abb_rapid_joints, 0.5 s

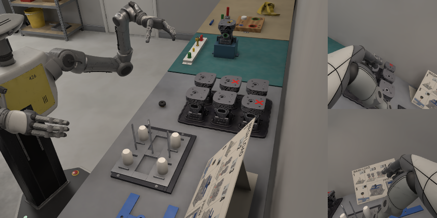R joints 44 51 5 140 -126 83 -89, 510 -127 311, 42 76 -50, 90 -29 33, 104, tips 9 -10 133, 25 112 135, 7 113 135, -11 113 131. L joints 9 58 56 132 76 -91 85, 462 523 336, 63 -64 -44, -72 -69 -3, 104, tips 9 10 133, 25 -112 135, 6 -113 135, -11 -113 131. Torso joints 624. Base. Camera 1228 -530 885, -48 65 -59, 83 55 -6
T_ROB_R: MoveAbsJ [44.4,51.4,5.0,139.9,-125.6,83.2,-89.3], vmax, fine, tool0;
T_ROB_R: g_MoveTo 103.7;
T_ROB_R: Set_thumb [8.8,-10.0,133.1];
T_ROB_R: Set_index [24.9,112.2,134.9];
T_ROB_R: Set_middle [6.5,112.7,135.3];
T_ROB_R: Set_ring [-11.4,113.1,131.4];
T_ROB_L: MoveAbsJ [8.7,57.7,55.9,132.0,75.6,-91.4,84.8], vmax, fine, tool0;
T_ROB_L: g_MoveTo 103.7;
T_ROB_L: Set_thumb [8.8,9.9,133.1];
T_ROB_L: Set_index [24.9,-112.5,134.8];
T_ROB_L: Set_middle [6.5,-112.6,135.3];
T_ROB_L: Set_ring [-11.4,-113.3,131.3];
Set_torso [624.3];
Set_base [0.0,0.0,0.0];

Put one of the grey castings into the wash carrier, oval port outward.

T_ROB_L: MoveAbsJ [9.4,60.2,50.7,126.2,75.8,-90.1,76.6], vmax, fine, tool0;
Set_base [0.1,0.2,0.0];
